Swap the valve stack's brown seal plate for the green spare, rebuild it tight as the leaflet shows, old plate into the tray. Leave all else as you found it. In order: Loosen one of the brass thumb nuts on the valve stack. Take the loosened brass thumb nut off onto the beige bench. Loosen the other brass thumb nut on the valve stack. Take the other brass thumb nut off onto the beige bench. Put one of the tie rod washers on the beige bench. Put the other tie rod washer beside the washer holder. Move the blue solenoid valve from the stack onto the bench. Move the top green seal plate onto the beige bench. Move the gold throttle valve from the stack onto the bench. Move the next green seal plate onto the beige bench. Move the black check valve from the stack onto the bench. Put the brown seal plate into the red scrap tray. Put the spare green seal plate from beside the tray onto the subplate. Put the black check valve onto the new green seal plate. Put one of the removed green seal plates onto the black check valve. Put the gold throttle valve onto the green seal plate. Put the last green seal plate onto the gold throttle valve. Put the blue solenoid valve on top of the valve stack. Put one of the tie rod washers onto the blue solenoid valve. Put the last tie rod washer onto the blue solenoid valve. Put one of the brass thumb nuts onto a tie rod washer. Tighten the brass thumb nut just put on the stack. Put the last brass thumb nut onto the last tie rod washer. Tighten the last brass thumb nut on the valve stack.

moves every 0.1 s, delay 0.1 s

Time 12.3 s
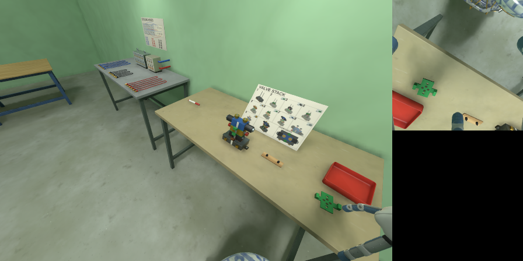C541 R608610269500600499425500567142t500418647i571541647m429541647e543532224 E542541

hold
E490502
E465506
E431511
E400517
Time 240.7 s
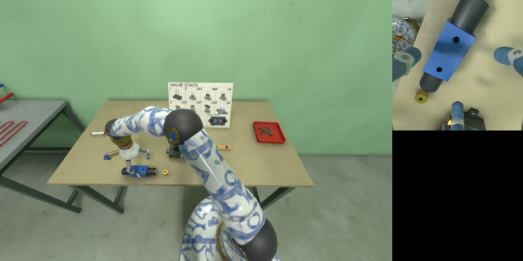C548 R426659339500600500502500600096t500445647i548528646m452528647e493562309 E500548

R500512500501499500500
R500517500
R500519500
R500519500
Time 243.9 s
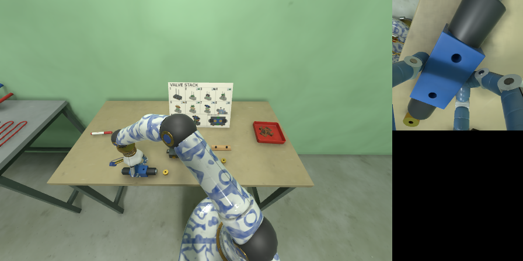C548 R425672339500600500501500600030t500456646i505511640m494511640e489568311 E500548

R501489500
R502478501m527476470
R505467503e513486499
R513455508i474476471
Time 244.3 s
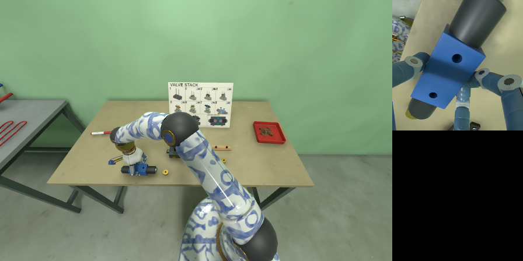C548 R426667340500600501501499600030t500456646i505512640m495512641e491565310 E500548

R521450513
R526450515499500500500
R528454516
R531456519
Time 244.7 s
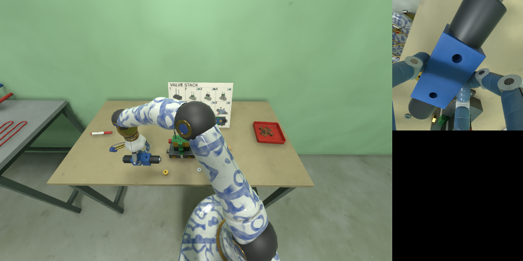C548 R435648345500600501501499600030t500456646i504512640m494512641e500556308 E500548

R533457520
R534459521499500500500
R534461521
R536463522
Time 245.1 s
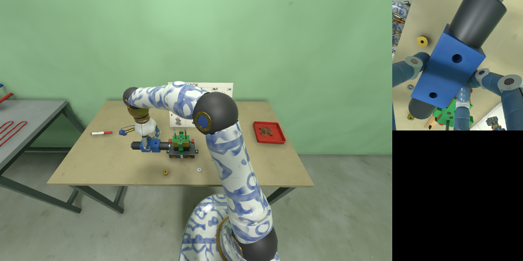C548 R449632354499600501501499600030t500456646i504512640m494512641e511549306 E500548

R537464523
R539466524499500500500
R540470524
R541477525499500499500
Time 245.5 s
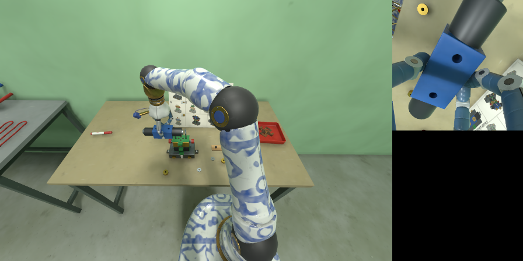C548 R465618364499600500501500600030t500456646i504512640m494512641e519545305 E500548

R539486524
R529497518
R518504511499500500500
R508504504
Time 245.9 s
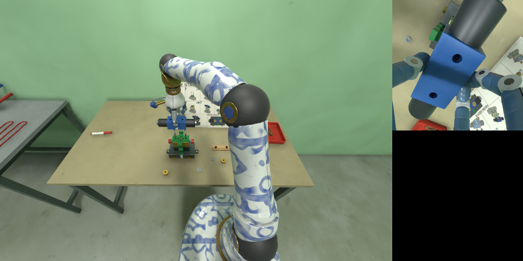C548 R479615373500600499501501600030t500456646i504512640m494512641e525544306 E500548

hold
hold
hold
hold
R501501499
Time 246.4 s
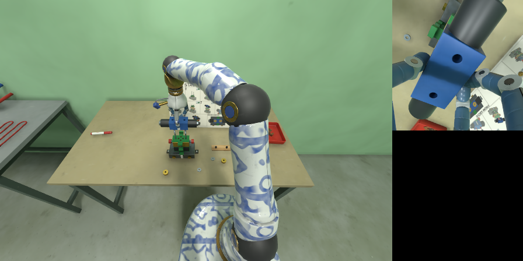C548 R480616374500600499500501600030t500456646i504512640m494512641e526545307 E500548

R501506498500500499500
R501507498
R500506498
R500505499e503501503
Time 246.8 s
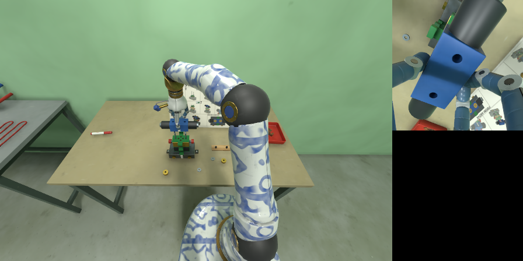C548 R481619373501600499500501600030t500456646i504512640m494512641e526545307 E500548

R501504499e503501503
R501502499e501501502
R500501499
hold
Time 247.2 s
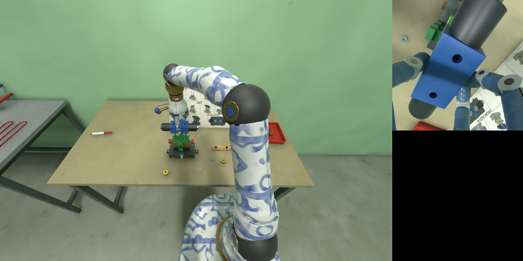C548 R481623373501600499500501600030t500456646i504512640m494512641e526545308 E500548

hold
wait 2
R501497499
R501500499
R500506499
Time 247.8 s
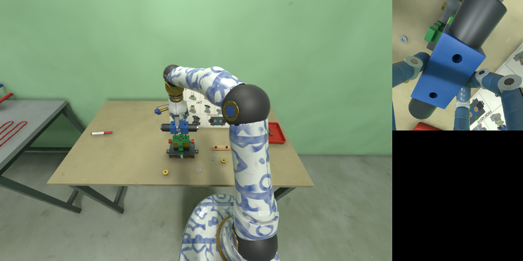C548 R481624373501600499500501600030t500456646i504512640m494512641e526545308 E500548

R500512499
R500517500
R501519500
R501519499
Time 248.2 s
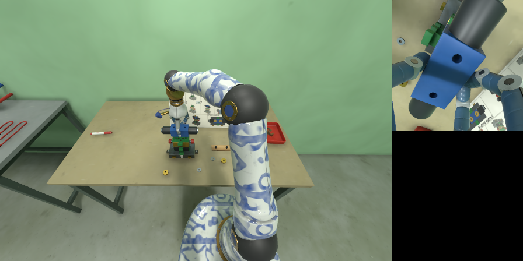C548 R480630373501600499500501600030t500456646i504512640m494512641e526546310 E500548

R501515499
R500509499
R500505499
R501503499
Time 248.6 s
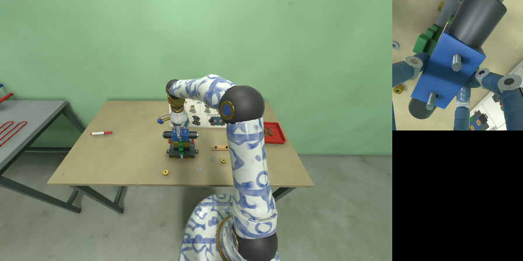C548 R481638373501600499500501600030t500456646i504512640m495512641e526548311 E500548

R501501500
hold
hold
R500502499500500500500t500539485i477479477m525480476
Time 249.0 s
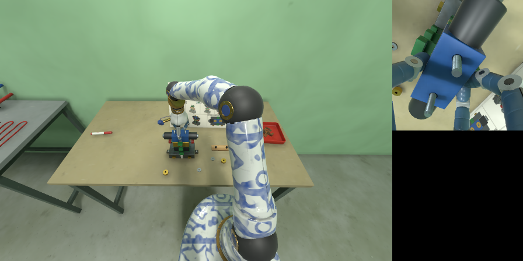C548 R481640373501600499500501600030t500456646i504512640m495512640e525549312 E500548

Rt500532491i485484487m516484486
Rt500509501i507497506m494496505
Rt500483506i543518513m457517512
Rt500464501i554526509m445526509
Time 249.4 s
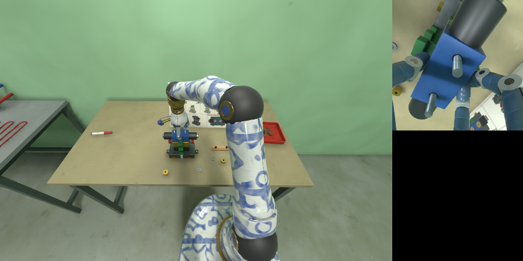C548 R480640373500600500500500600033t500456647i506513643m493513643e525548312 E500548

Rt500467499i555528501m452524503
Rt500479496i536517494m467516495
R501500500t500491497m481508494
Ri509502497m488505496
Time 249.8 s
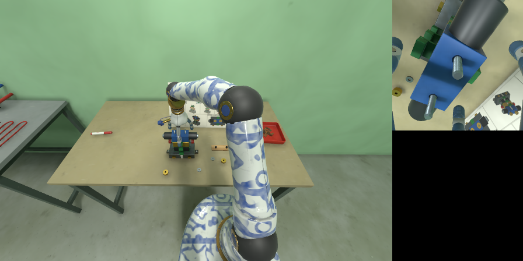C548 R480640373501600499500501600136t500422648i565540649m438537650e525549312 E500548

hold
Rt500497499
Rt500498500
R500495500t500501500
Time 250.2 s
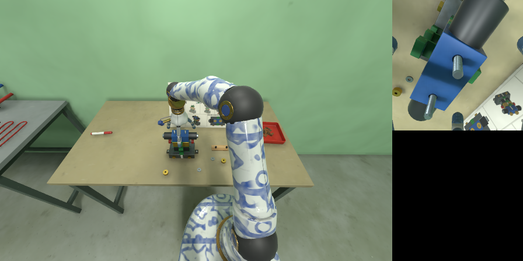C548 R481640373501600499500501600142t500417646i571541647m430541647e525549312 E500548

R500487500t500502500
R500476500
R500466499
R501460499
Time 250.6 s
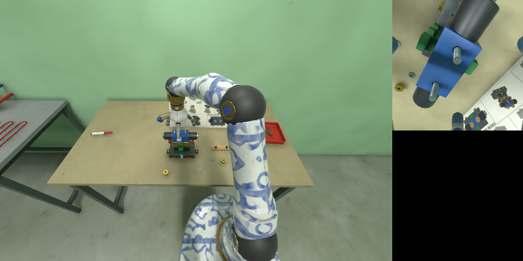C548 R481633373501600499500501600142t500419646i571541647m429541647e526547311 E500548

R502457499t500501500i499500500
R514465496t500507500i494497500m505497500
R532479491t500512500i490494500m510494500
R544493488t500512500i490494500m510494500
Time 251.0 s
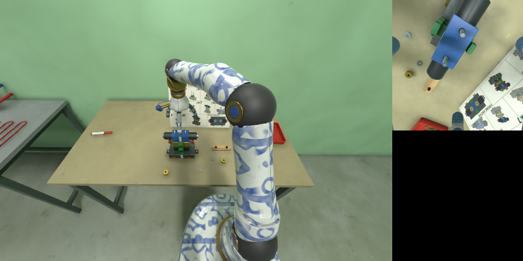C548 R485617372500600500500500600140t500423647i567539647m432539647e528543305 E500548

R548504488t500509500i491494500m509495500
R547512488t500506500i490494500m509495500
R547517488t500504500i490494500m509495500
R545521488t500505500i490494500m509495500
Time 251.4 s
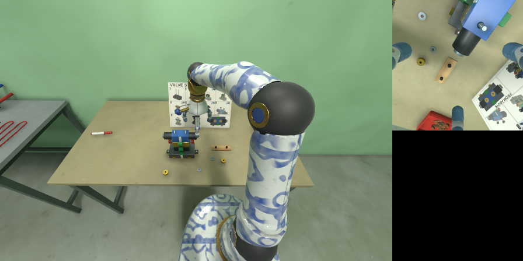C548 R505620366500600500500500600113t500435647i555532647m444532647e535537295 E500548

R543525488500501499500t500506500i490494500m509494500
R537531489t500508500i490494500m509494500
R532536489t500508500i490494499m509494500
R522542490500500500500t500508500i490494495m510495498
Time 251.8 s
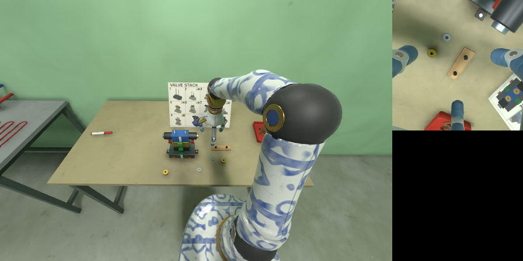C548 R522632361500600500501500600091t500442647i543525647m455526647e540535290 E500548

R511547492t500508500i490494491m510494494e508507515
R501549494t500508500i489494487m511494490
R495549496t500509498i490494490m511494487
R493548496t500511493i490495494m510495491
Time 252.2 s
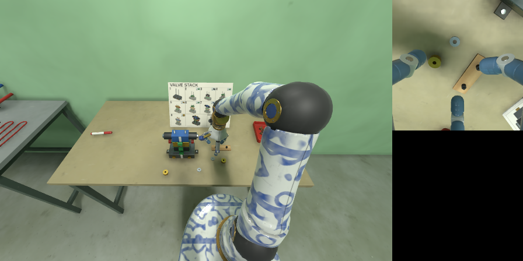C548 R526653358500600499501501600064t500452647i530517636m468518640e542537296 E500548

R496546496t500512490i491495498m509495495
R500538496t500513488i495497499m508495498
R503526497t500512492i496498500m505497500
R503513498t500509496i498499500m504498500
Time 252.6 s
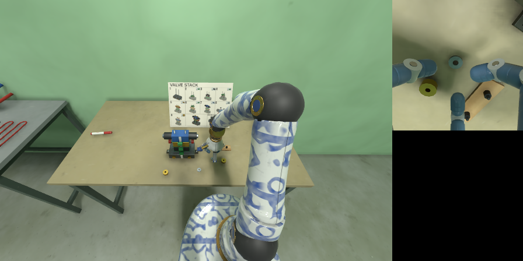C548 R525671356500600499501501600039t500467635i521512632m478513633e542544308 E500548

R502504499t500506499m502499500
Rt500505500
Rt500504500
R500500500
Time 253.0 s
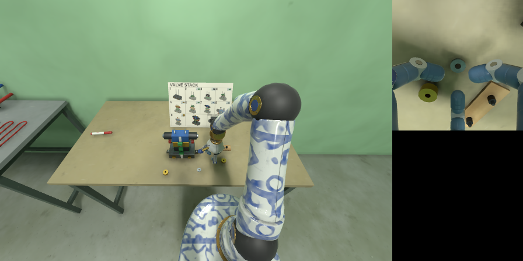C548 R526673356500600500501500600030t500476633i519511633m481511633e542545309 E500548

hold
R500501500
R500506500
R500512501
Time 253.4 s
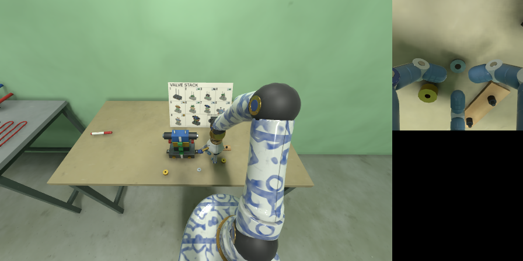C548 R526673356500600500501500600029t500477633i519511633m481511633e542545310 E500548

R500515501500501500500
R500516500
R500513500501500500500
R500509500
